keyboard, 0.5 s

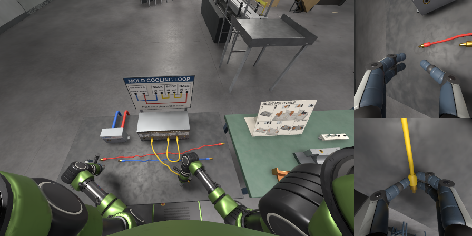R 57 960 160, 9 100 -2, 53 -3 85, 11, tips 0 -14 144, 12 14 146, -12 14 146. L -517 836 227, -49 75 45, 82 58 -6, 30, tips 0 24 145, 12 -23 147, -12 -23 147. Base. Camera 977, 0 82 57, 100 0 0

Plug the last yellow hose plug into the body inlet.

R> a17 r35 w7 i8 q6 j7 x10
